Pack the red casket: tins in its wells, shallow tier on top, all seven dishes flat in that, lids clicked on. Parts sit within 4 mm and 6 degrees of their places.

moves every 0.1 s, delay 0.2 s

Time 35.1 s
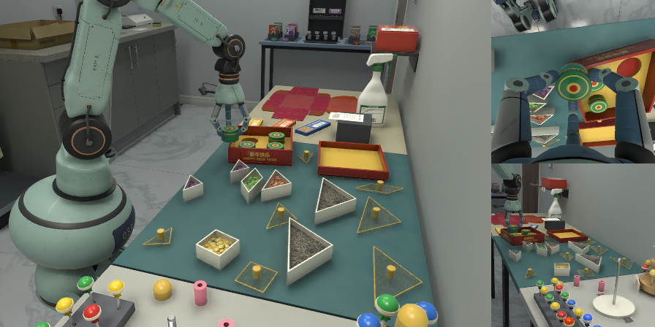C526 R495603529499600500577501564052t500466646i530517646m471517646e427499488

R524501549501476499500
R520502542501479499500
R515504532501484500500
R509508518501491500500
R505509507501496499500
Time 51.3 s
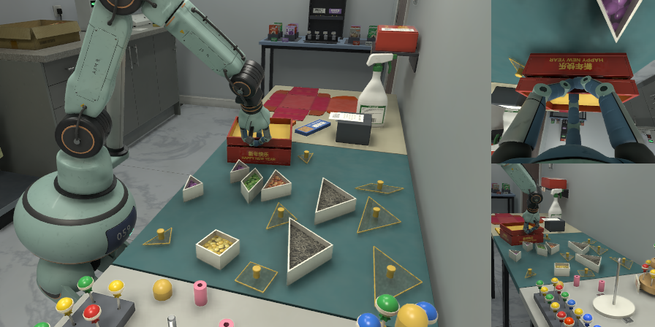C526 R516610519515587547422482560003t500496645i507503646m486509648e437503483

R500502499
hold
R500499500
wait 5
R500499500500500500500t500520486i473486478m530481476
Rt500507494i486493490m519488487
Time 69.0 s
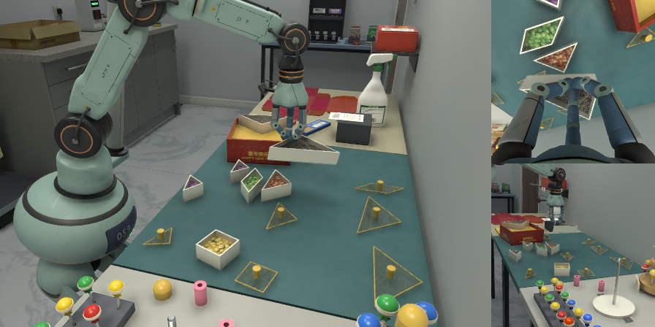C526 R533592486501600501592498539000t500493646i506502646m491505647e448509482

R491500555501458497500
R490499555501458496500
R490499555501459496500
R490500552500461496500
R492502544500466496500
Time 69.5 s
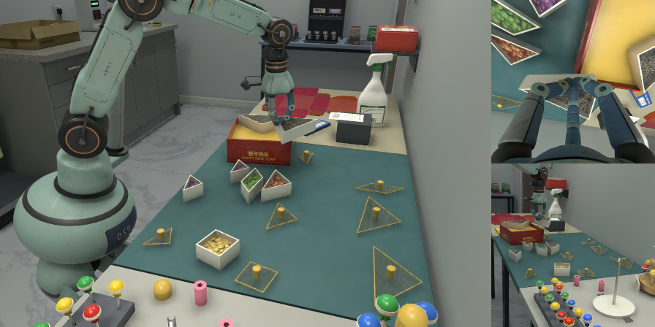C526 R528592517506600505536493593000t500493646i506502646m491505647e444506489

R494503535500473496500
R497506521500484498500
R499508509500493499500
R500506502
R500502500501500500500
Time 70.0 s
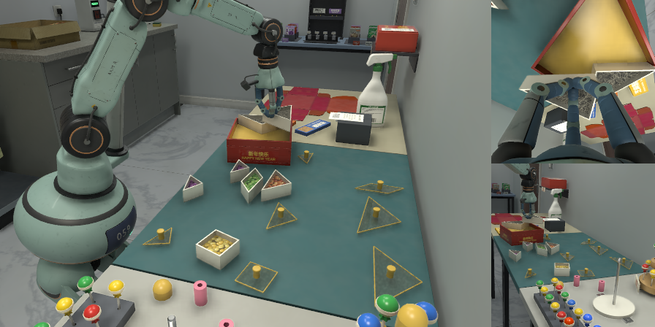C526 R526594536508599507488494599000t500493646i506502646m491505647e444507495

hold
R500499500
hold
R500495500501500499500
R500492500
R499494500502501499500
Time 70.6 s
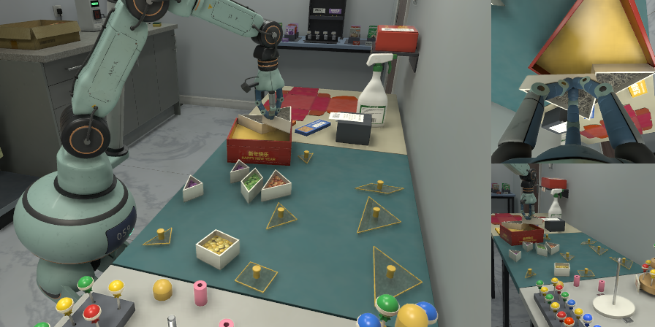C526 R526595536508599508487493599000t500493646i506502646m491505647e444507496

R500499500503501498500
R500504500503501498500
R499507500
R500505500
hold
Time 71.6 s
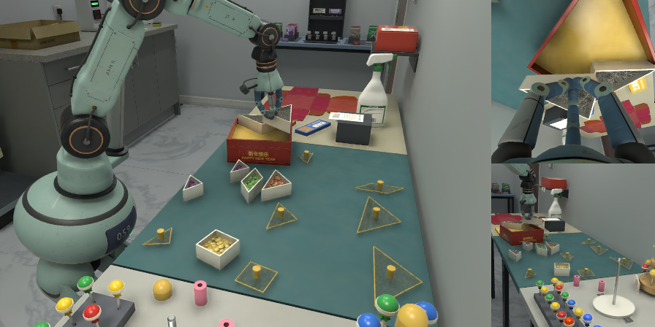C526 R526595536511599512488489599000t500493646i506502646m491505647e443506494

R499503499
R499503500
R500504500
R500505500
R500505500
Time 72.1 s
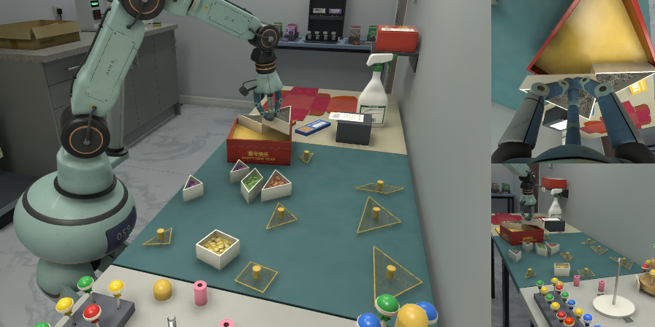C526 R525596536511599512488489599000t500493646i506502646m491505647e443506494

R500505500
R500505500
R500505500
R500505500
R500505500
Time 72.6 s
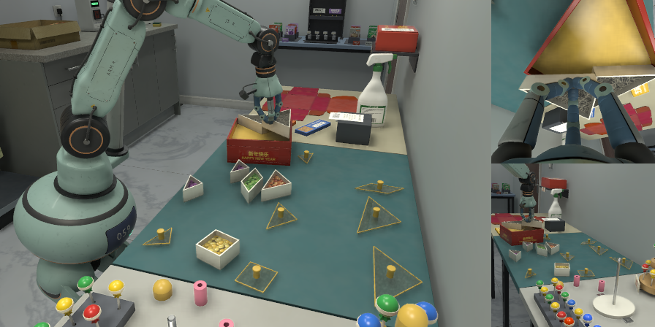C526 R525599536511599512488489599000t500493646i506502646m491505647e444506495

R500504500
R500504500
R500505500
R500505500501500500500
R500505500
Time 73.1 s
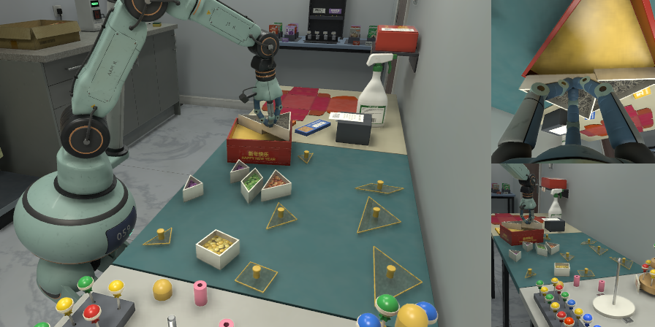C526 R525602536511599512488489599000t500493646i506502646m491505647e444507495

R499505500
R499505500
R500505500
R500505500
R500503500
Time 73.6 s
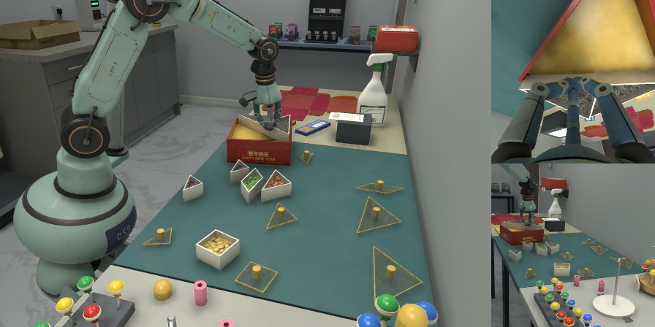C526 R525605536511599513488488599000t500493646i506502646m491505647e445507495

R500501500
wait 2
Rt500506497i492496495m509494495
R500499500t500499500i499500500m501500500
Rt500498500i502501500m498501500
R500498500t500496500i504502500m497502500
Rt500495500i506504500m495503499
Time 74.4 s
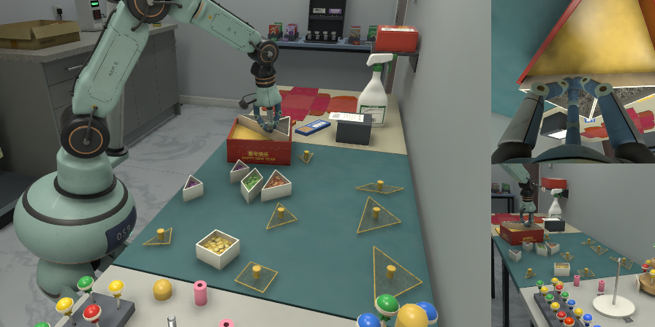C526 R525606536511599513488488599001t500492646i507503646m491506647e446508495

Rt500495500i505504500m496502499
Rm498501499
hold
Rt500494500i506504500m496502500
R500496500t500491500i508505500m493504500
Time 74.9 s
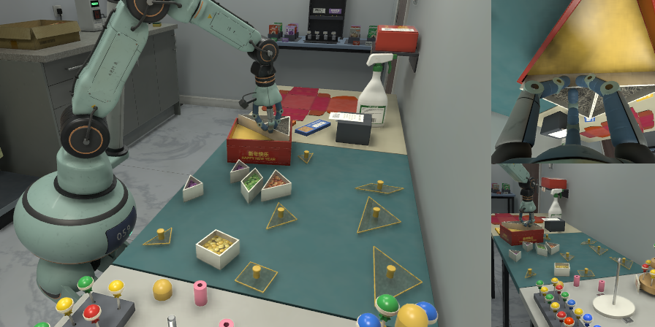C526 R525605536511599513488488599014t500486646i513507646m486508647e445508495

R500491500
R498486498500501500500
R495485493499505501500
R487490482499512503500
R479497471499520504500
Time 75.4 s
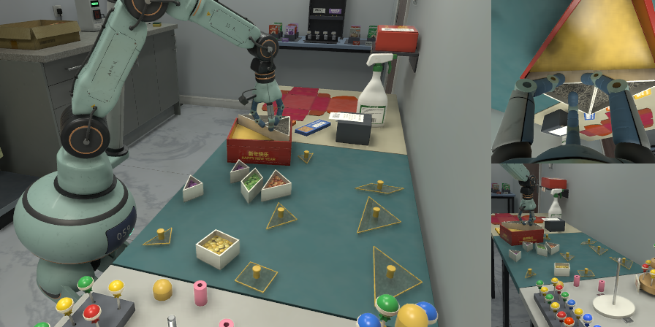C526 R525602536511598513489488599031t500477646i520511646m480512646e444507494

R471500460499528505500
R466502453498533506500
R464510450497534506500
R465520452497533505500
R471528460497528504500
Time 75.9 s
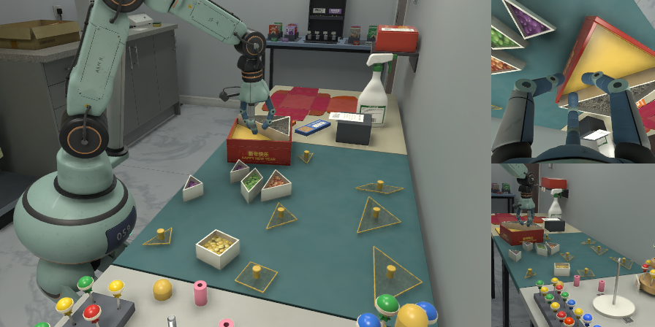C526 R512600519508599507530491595032t500476646i521512646m479512646e432501487

R477530469497522503500
R486523482498513502500
R494513492499506501500
R498506498
hold
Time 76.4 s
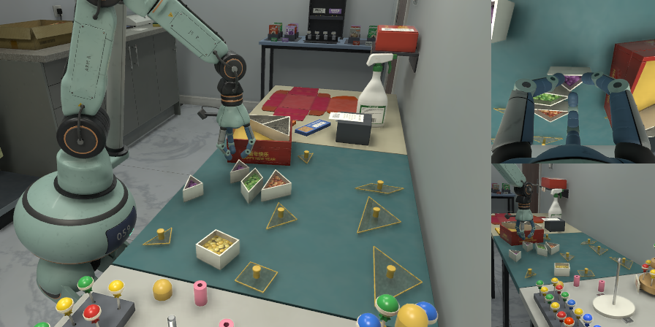C526 R497612500503600501570497572032t500476646i521512646m479512646e426499483

R500500500
hold
Rt500504500i496498500m504498500
R500502500
R500506500t500504500i496498500m504498500
R500510500t500504500i496498500m504498500
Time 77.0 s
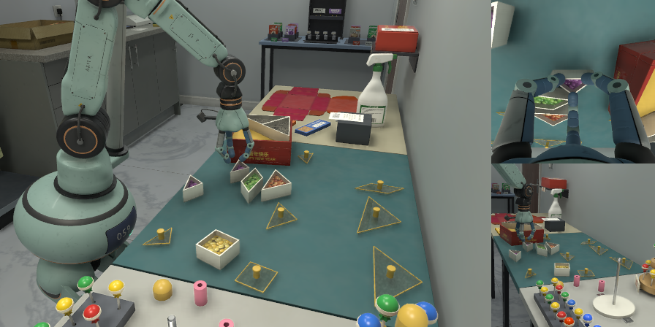C526 R497614499503600500571498570028t500478646i519511647m481511646e427499483

R500513500t500504500i496498500m504498500
R499512500t500504500i496498500m504497500
R500508500t500504500i496497500m504497500
R500504500t500504500i496497500m504497500
R500502500t500504500i496497500m504498500
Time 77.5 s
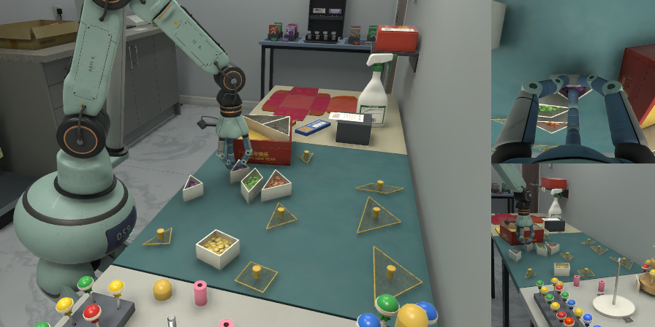C526 R497619499503600500571498570016t500485646i514508647m486508647e430500484

R500502500t500504500i495498500m504498500
Rt500504500i495498500m505498500
R500501500t500504501i495497500m501500500
Rt500505500i499500499m500500499
Rt500505500
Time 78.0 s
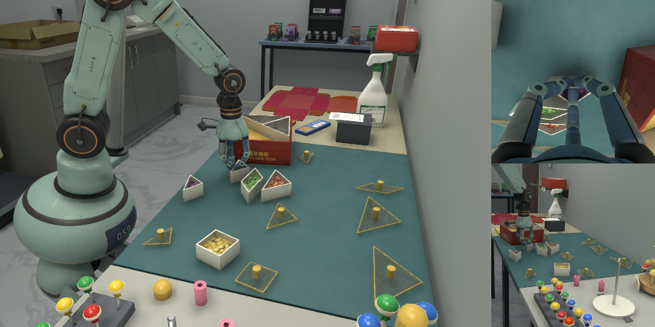C526 R497621499503600500571498570004t500490647i508505647m490506648e431500484

Rt500505497i492496496m509495496
Rt500508494i486492492m516491492
R500497500t500511492i482489488m520488488
R500491500500499500500i483491489m518489489
R502479501500497500500
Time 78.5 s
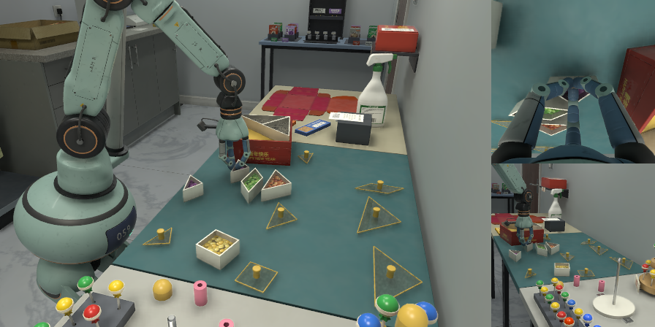C526 R497621499503600500571498570000t500493646i506503646m491505647e431500484

R505468503500492500500i483491489
R511460507499483500500
R517456511499474501500
R521459515500467501500
R524465517500463501500
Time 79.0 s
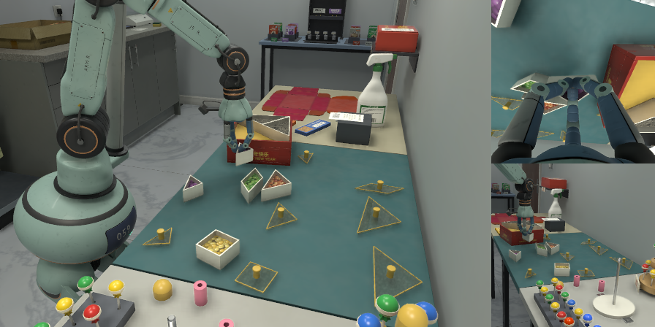C526 R500605501503600500556498583000t500493646i506502646m491504647e425498483

R525477517500461501500
R526488517500460500500
R525496517501460500500
R524499517501461500500
R525501517501461500500
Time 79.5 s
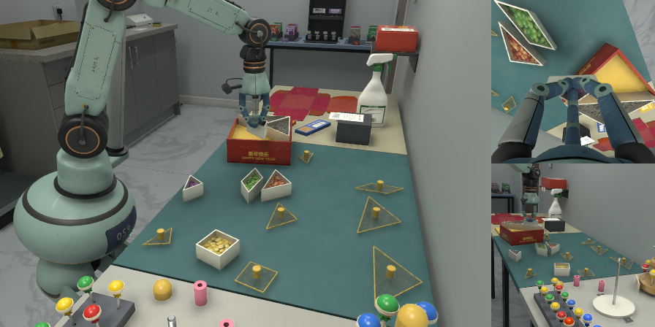C526 R513591510501600502488498599000t500493646i506502646m491504647e431500486

R524501517501462499500
R521502515501466499500
R516504511501473499500
R510508507500483500500
R505509503500492500500
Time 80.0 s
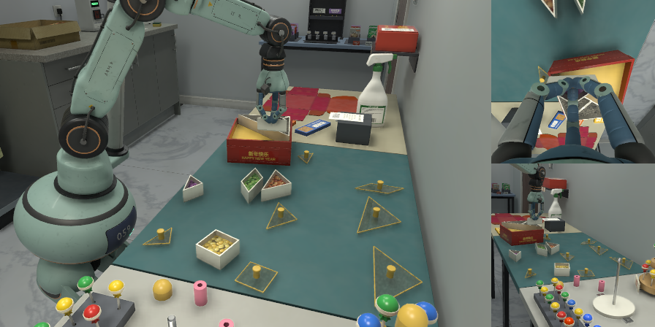C526 R526592519499600504428497570000t500493646i506502646m491504647e444507491

R502505501500497499500
R500502500
hold
hold
R500500500501500500500
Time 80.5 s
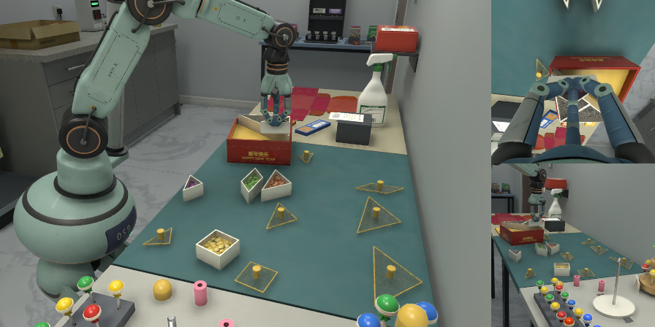C526 R528595520500600504421498561000t500493646i506502646m491504647e448509492

R498501500503502499500
R496502500504503499500
R496502500503503499500
R498503501502502499500
R499505501
R500505500
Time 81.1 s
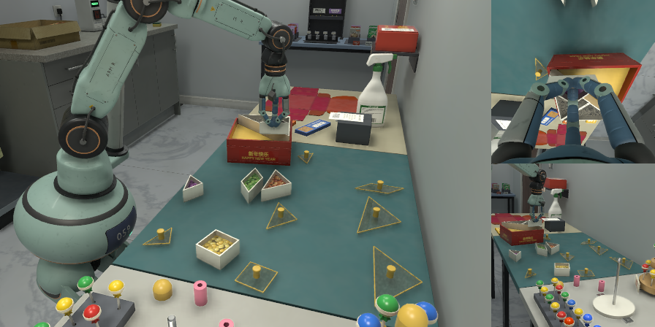C526 R527595520501600508423496563000t500493646i506502646m491504647e446507491

R500505500
R500505500
R500505500
R500505500
R500505500
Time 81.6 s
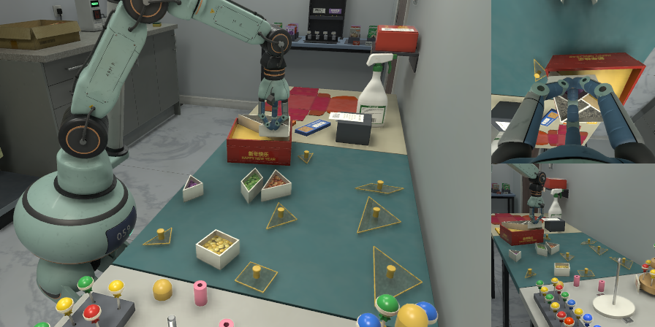C526 R526598520502600509423496564000t500493646i506502646m491504647e446508491

R500505500
R500505500
R500505500
R500505500
R500505500
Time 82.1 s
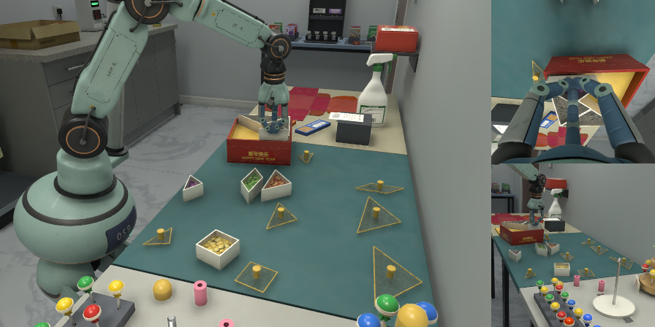C526 R526601520502600509423496564000t500493646i506502646m491504647e447508491

R501505500
R501505499
R501505499
R501505499
R501505500
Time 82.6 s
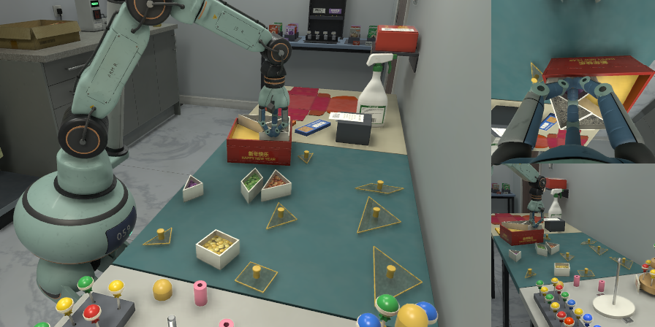C526 R527604520502600509423496564000t500493646i506502646m491504647e448509491

R500505500
R500503500
hold
R500500500
hold
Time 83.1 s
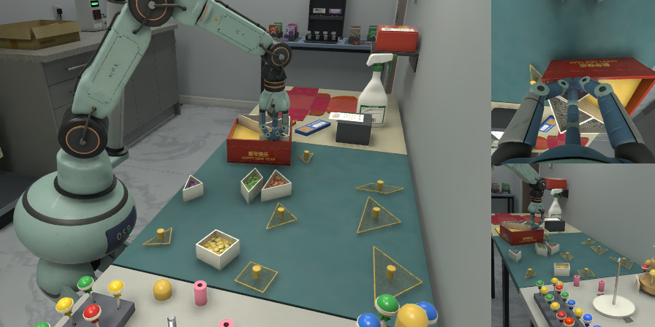C526 R527606520502600509423496564000t500493646i506502646m491504647e449509492

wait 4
Rt500506497i491496495m509495495
R500499500t500499500i499500500m501500500
R500498500t500498500i502501500m498501500
Rt500496500i503502500m497502500
R500499500t500495500i506504500m495503499
Ri506504500
Rt500497500m498501499
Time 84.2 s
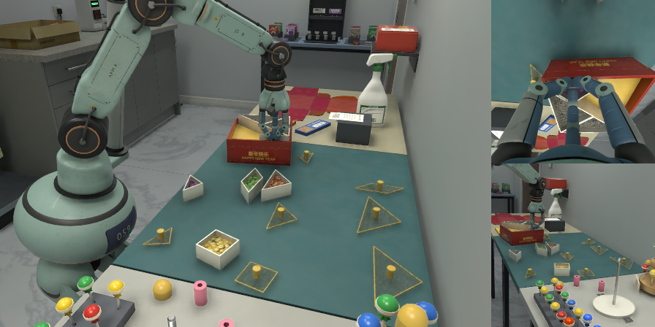C526 R527605520502600509423496564005t500490647i508503647m489506647e449509492

Ri502502500m500501500
R500499500t500494500i505504500m497503500
R500496500t500491500i507505500m494504500
R500491500
R499485498m496502500
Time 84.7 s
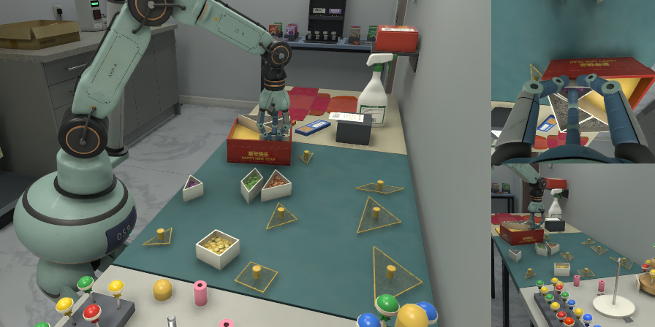C526 R527605520502600509423496564017t500484647i514508646m485509647e448509492

R498481494500502500500
R495486483500507501500
R492495469499513502500
R488499454499519502500
R484500443498524503500
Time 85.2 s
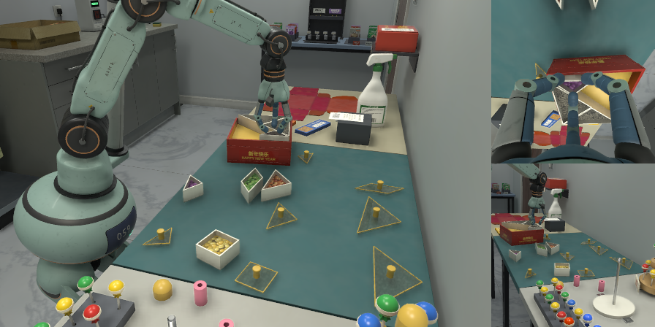C526 R526598517502600509426495567031t500476647i520512647m480512646e445507490

R482500436498527503500
R482501435497527503500
R481501433497527502500
R481500434497527502500
R481500434496528502500
